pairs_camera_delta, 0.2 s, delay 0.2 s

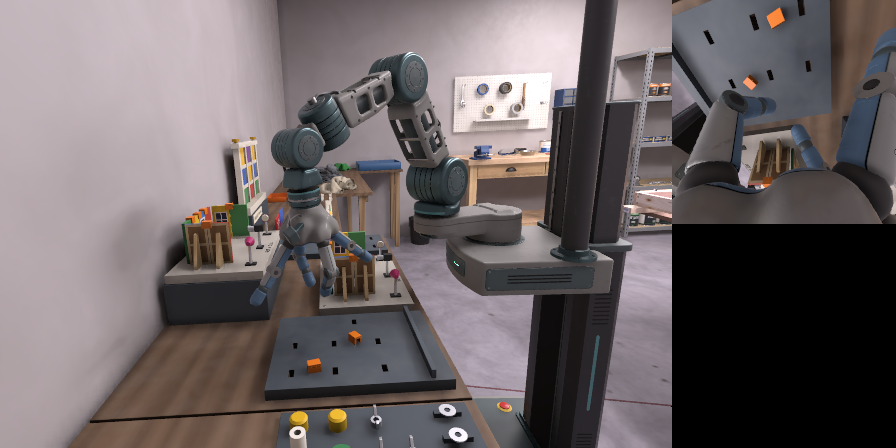R -36 116 740, 12 95 29, -55 -18 82, 36, tips 0 -27 157, 124 0 138, 0 28 157, -124 0 138. Base. Camera 402, -5 -97 -24

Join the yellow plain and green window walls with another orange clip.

position x=-3 y=+61 z=-75 rotation rx=+2.3 ry=+16.1 rz=+0.8 grip=+1 thumb thumb_x=+0 thumb_y=+0 thumb_z=+0 index index_x=+0 index_y=+0 index_z=+0 middle middle_x=+0 middle_y=+1 middle_z=+0 ring ring_x=+0 ring_y=+0 ring_z=+0 | base forward=+0 left=+0 turn_left=+0.0
